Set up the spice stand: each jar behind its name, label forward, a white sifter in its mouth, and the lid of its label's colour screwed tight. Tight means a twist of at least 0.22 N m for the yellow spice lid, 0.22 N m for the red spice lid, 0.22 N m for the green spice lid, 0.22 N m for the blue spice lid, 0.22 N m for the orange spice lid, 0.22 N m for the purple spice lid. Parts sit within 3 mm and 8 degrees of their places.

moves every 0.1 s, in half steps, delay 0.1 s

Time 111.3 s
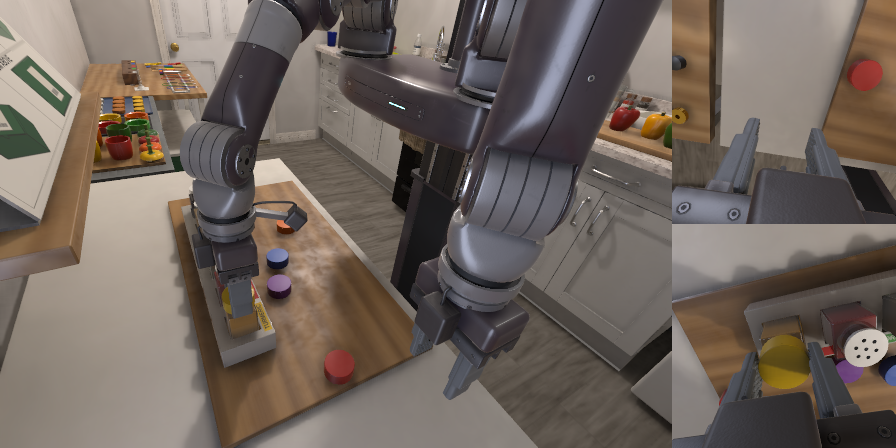C534 R474594339500600500478500597046e493494391 L539582306500600500453500588047e543456321

R502500502500616500500
R502500502500618500500
R500500502498618500500
R500500502498616500500
R500500502498614500500
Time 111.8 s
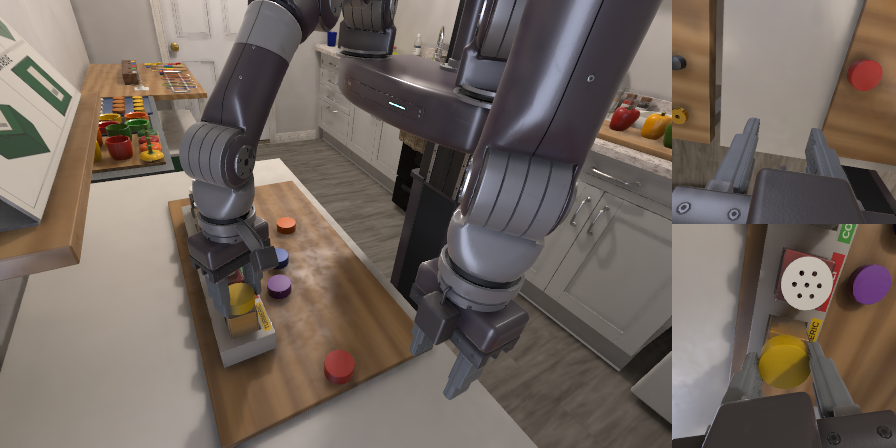C534 R474594339500600501584499555046e493495391 L539582306500600500453500588047e543456321

R500500502498604500500
R500500502498590500500
R500500502500572502500
R500500502500558502500
R500500500500534500500
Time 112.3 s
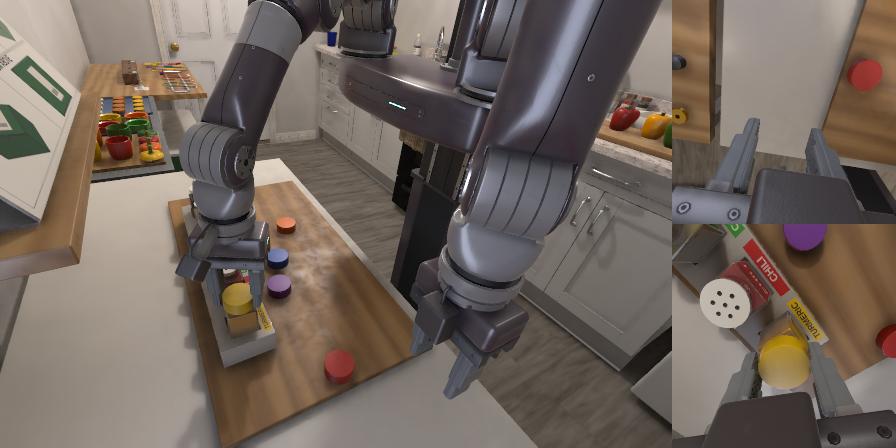C534 R474594339500600501600500492047e493495391 L539582306500600500453500588047e543456321

R500498502500512500500
hold
hold
R500498502498502500513
hold
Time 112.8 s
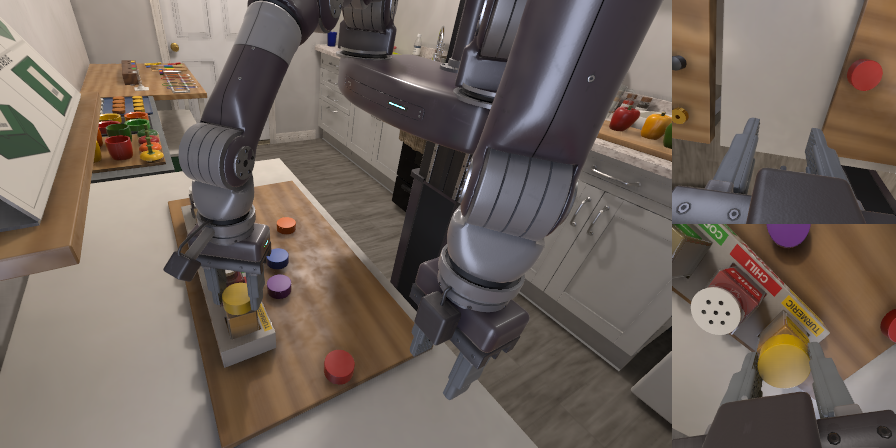C534 R474594339501600500599499487059e493495391 L539582306500600500453500588047e543456321

hold
hold
hold
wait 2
R501486504
R501474504500498500504
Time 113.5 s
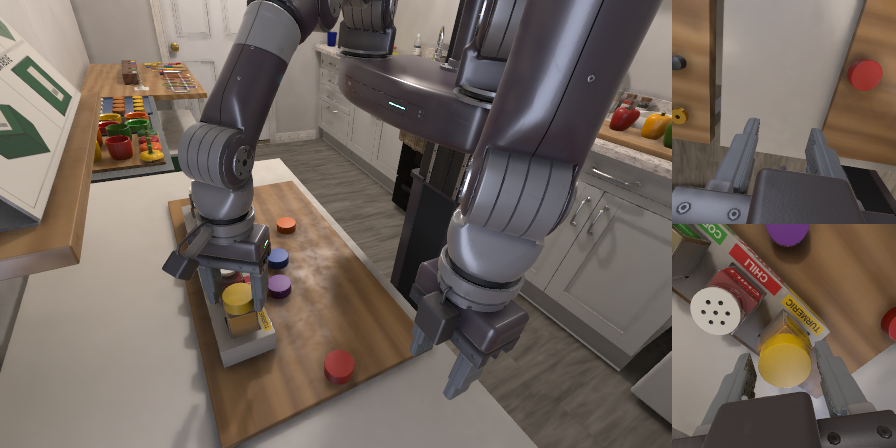C534 R474593339501600500599499487059e493494391 L539582306500600500453500588047e543456321

R503466508500490500500
R506466517500476500500
R512476530500448500500
R516490545500422502500
R519498553502408502500e505454507 Le500502500
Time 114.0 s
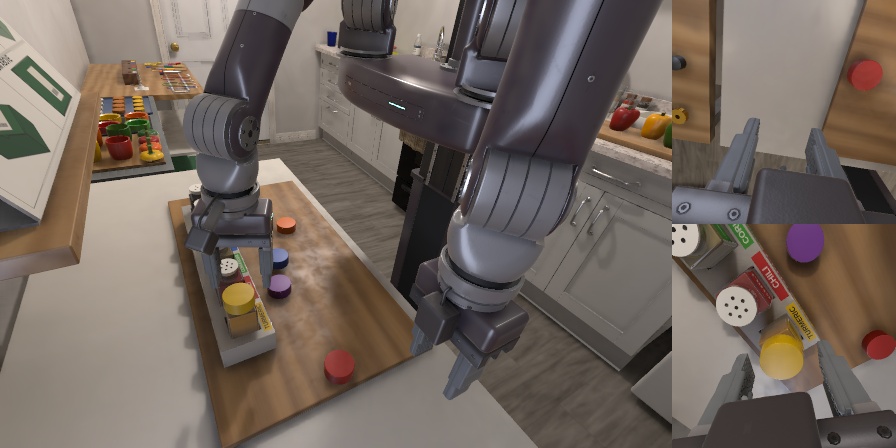C534 R476587345500600500597500524063e494482393 L539582306500600500453500588047e543456321

R522500556502402500500
R522504556502400500500
R520512555500400500500
R520532555500400500500
R518558555502402500500
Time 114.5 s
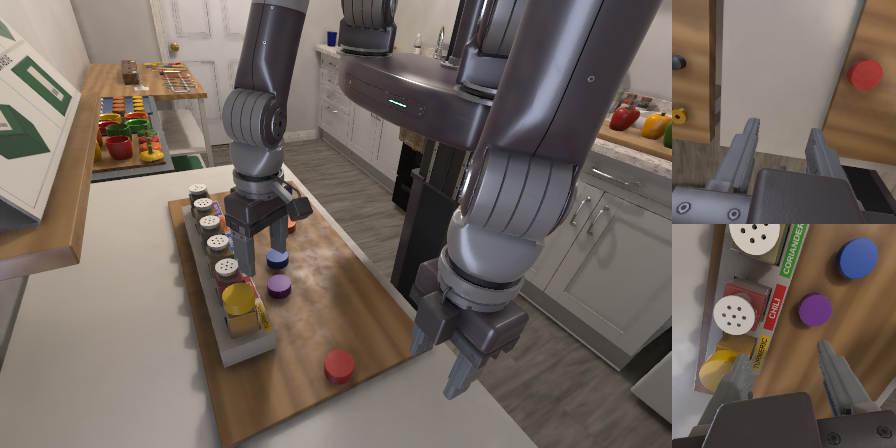C534 R481591359499600500538501593063e495475396 L539582306500600500453500588047e543456321

R518574547502414500500
R515574538500432500500
R509554523500460500500
R505528511500482500500
R501510506
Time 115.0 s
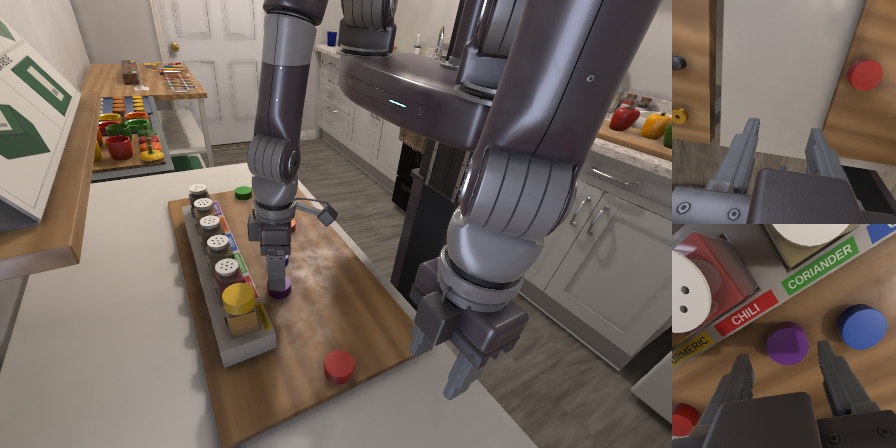C534 R484607368500600500486500599063e494485394 L539582306500600500453500588047e543456321

hold
hold
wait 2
R502512502
R503528505
R503534505
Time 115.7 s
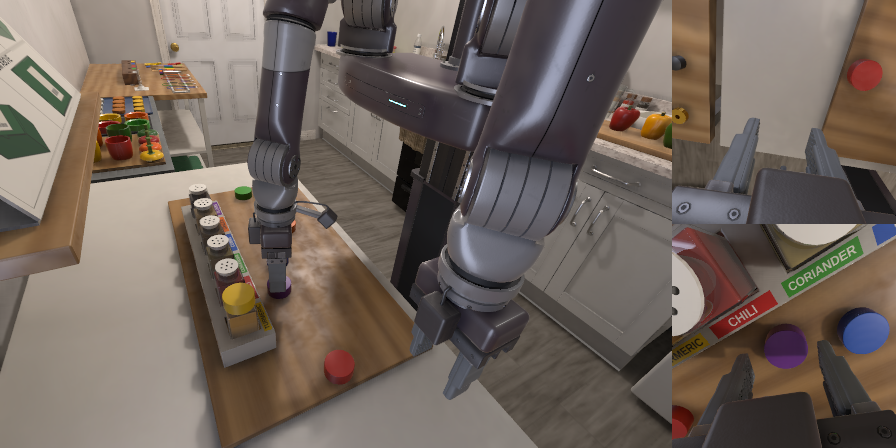C534 R484609368500600500486499599063e494489394 L539582306500600500453500588047e543456321

R502532502
R500522502
R500510502
hold
hold
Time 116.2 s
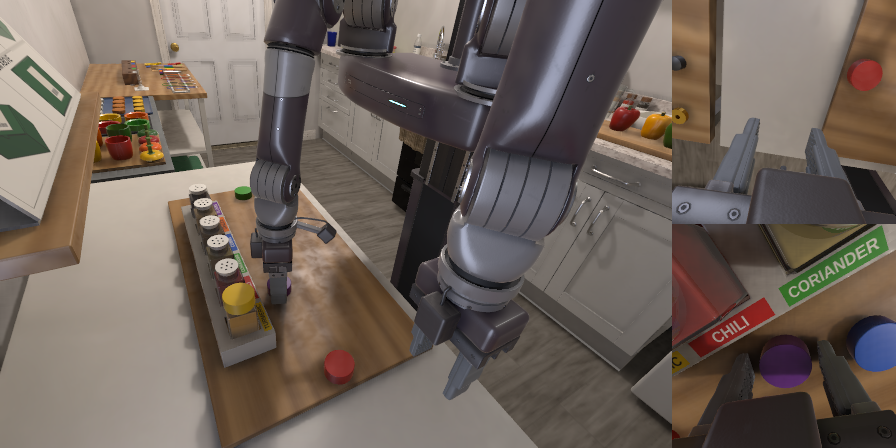C534 R484616368500600501486499599063e494494394 L539582306500600500453500588047e543456321

R502498502500500500478
hold
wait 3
R500498502500500500494
hold
hold
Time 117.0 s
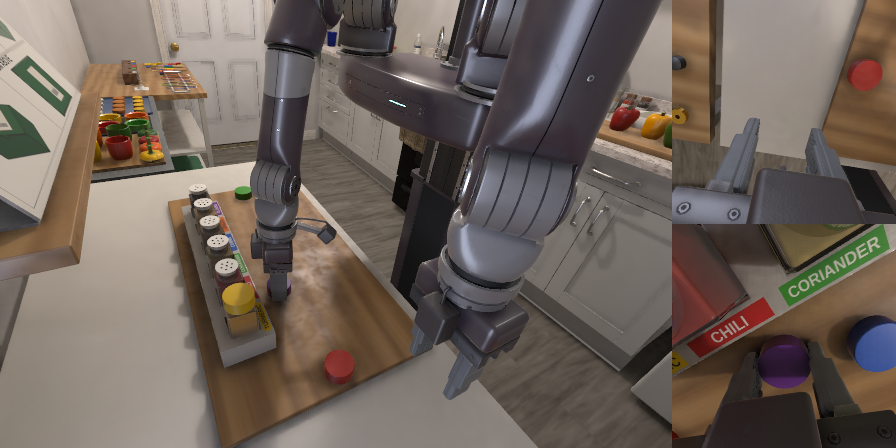C534 R484616368500600501486499599046e494494394 L539582306500600500453500588047e543456321

R499488504
R497472506498496500500
R490442515500478500500
R478412527500456500500
R464396539502434500500
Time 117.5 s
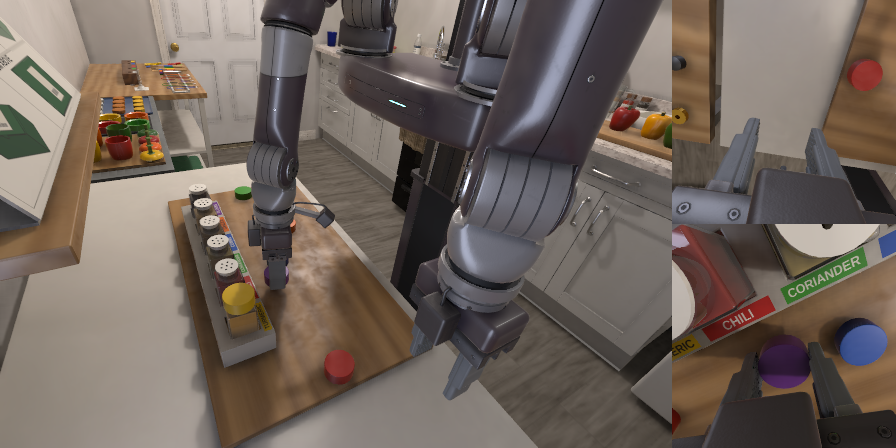C534 R482604370500600499469501595046e492482396 L539582306500600500453500588047e543456321

R455398548502420500500
R450418552502414500500
R450446554504412501500
R450474552504410501500
R448490551502412500500
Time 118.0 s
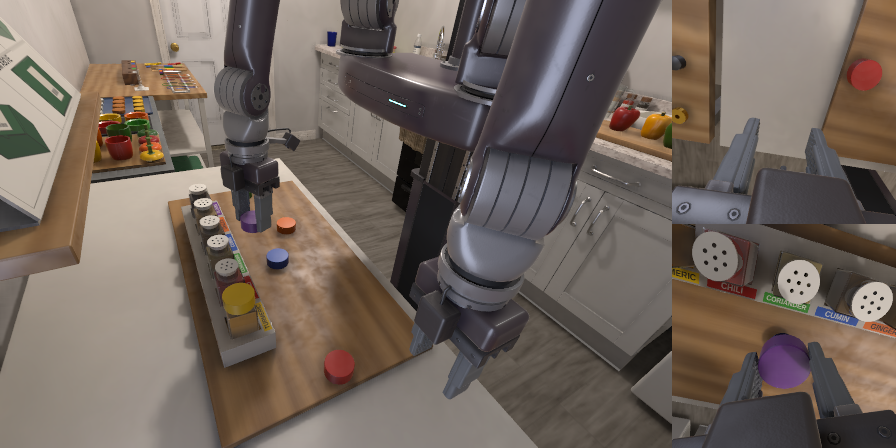C534 R469586383501600500410500544046e484464407 L539582306500600500453500588047e543456321

R448498551500412502500
R450500552500412502500
R450500554502412502500
R450498554502414502500
R450498552502414500500
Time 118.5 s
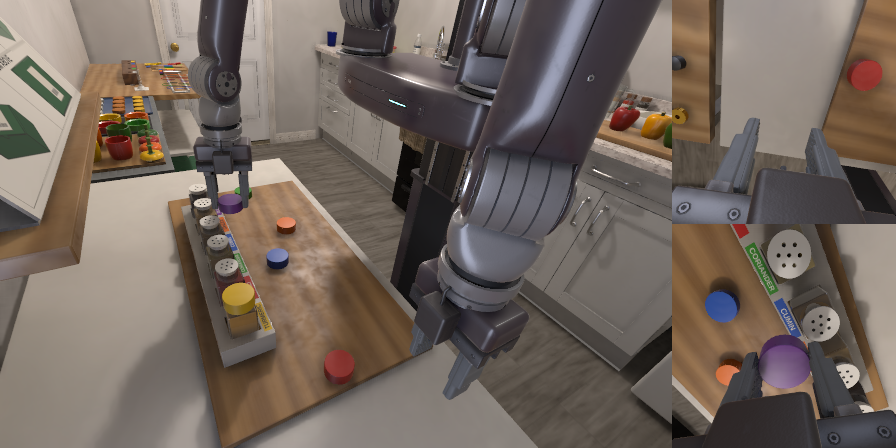C534 R455586396500600500407500464046e474464416 L539582306500600500453500588047e543456321

R450498552502414500500
R448498551500412502500
R450500552500412502500
R450500552500412502500
R451498550502414500500
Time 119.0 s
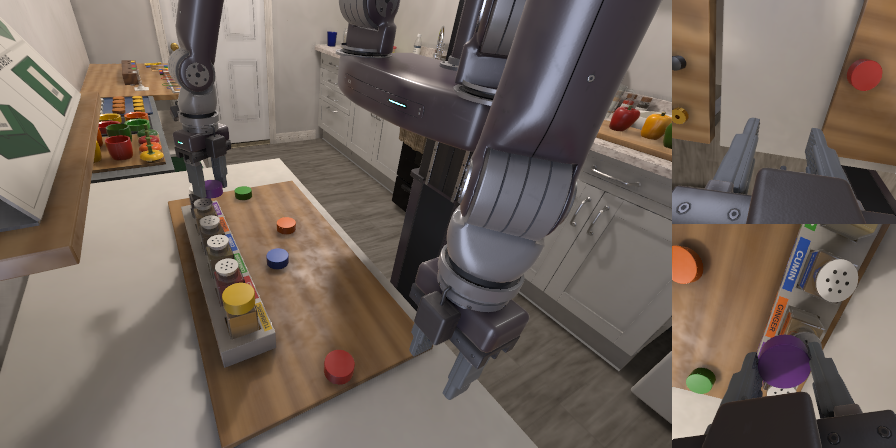C534 R441586409501600500464500407046e465465426 L539582306500600500453500588047e544456321

R455498548502416500500
R457498544500424502500
R471498532500448502500
R485498518500470500500
R495498507500486500500
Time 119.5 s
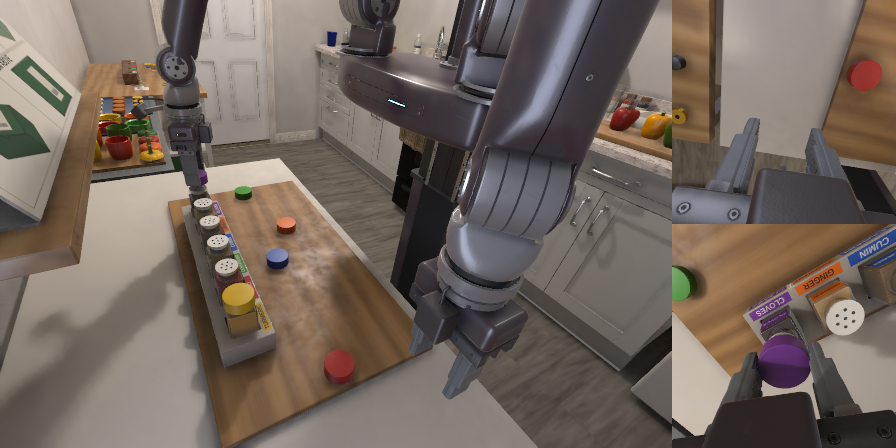C534 R432586418501600500520500402046e459466433 L539582306500600500453500588047e544456321

hold
hold
hold
hold
R504512501
R506526499
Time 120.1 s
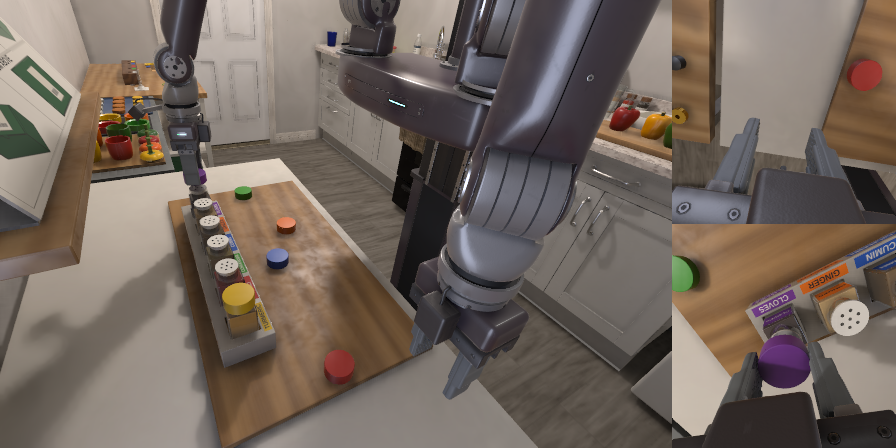C534 R432587418501600500522500402046e459467433 L539582306500600500453500588047e543456321

R504530499
R502528500
R500518502
R500508502
R500502502
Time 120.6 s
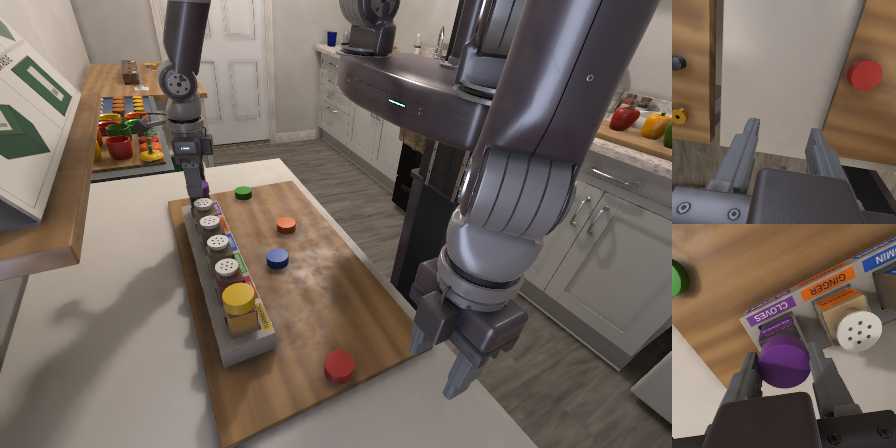C534 R432593418501600500522500402046e458472432 L539582306500600500453500588047e543456321

hold
hold
R500502502500532502500
R500502502500566502500
R500502502500590500500
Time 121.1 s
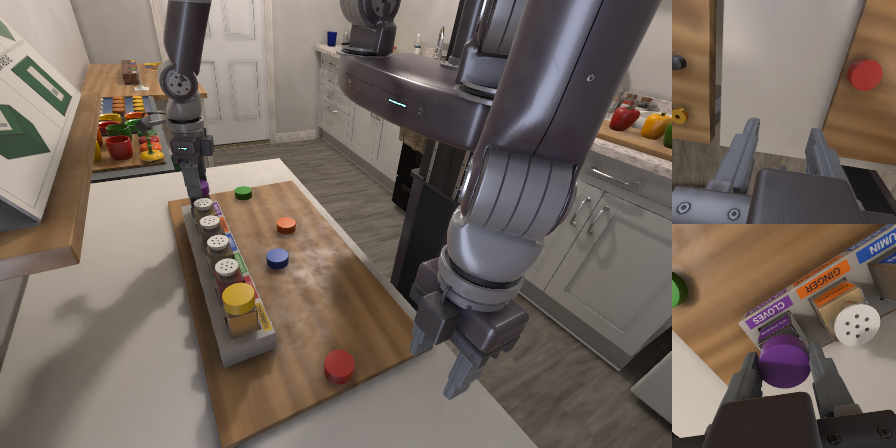C534 R432593418500600500499500400046e458472432 L539582306500600500453500588047e543456321

R500502502500608500500
R500502502500618500500
R502502502500620500500
R500502502500618500500
R500502502500618500500
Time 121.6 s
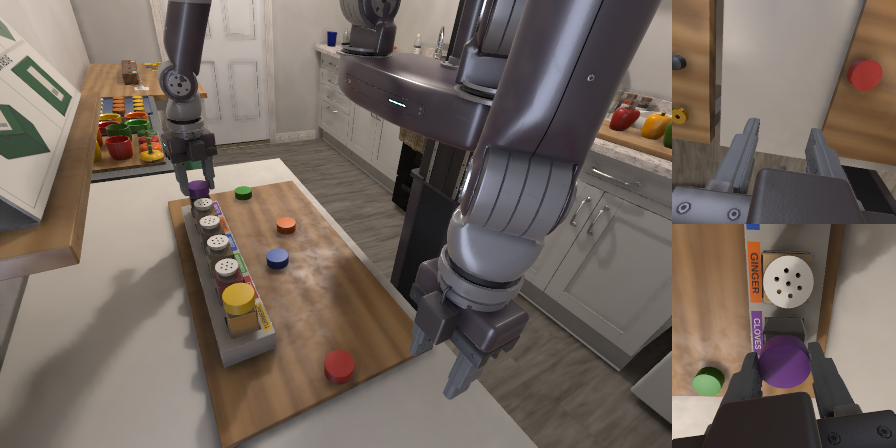C534 R432593418501600501412501453046e458472432 L539582306500600500453500588047e543456321

R500502502500618500500
R500502502500620502500
R500502502500618502500
R500502502498618500500
R500502502498618500500
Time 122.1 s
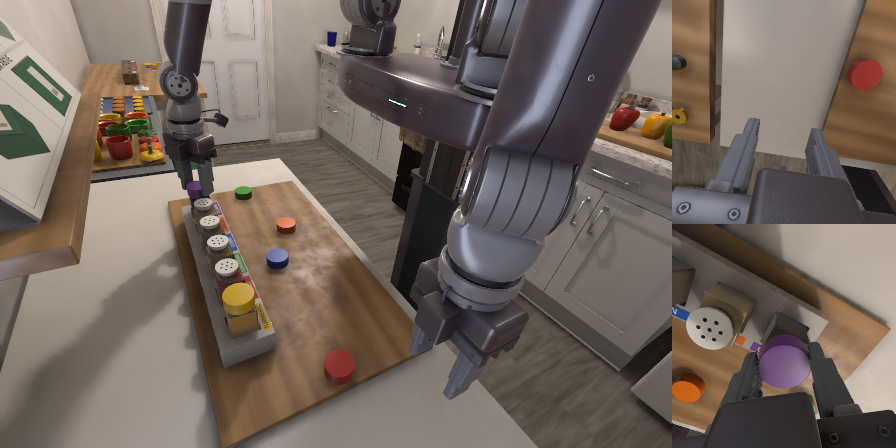C534 R432593418501600500426501567046e458472432 L539582306500600500453500588047e543456321

R500502502500618502500
R500502502500618502500
R500502502500618500500
R499502504500618500500
R499502504500620502500
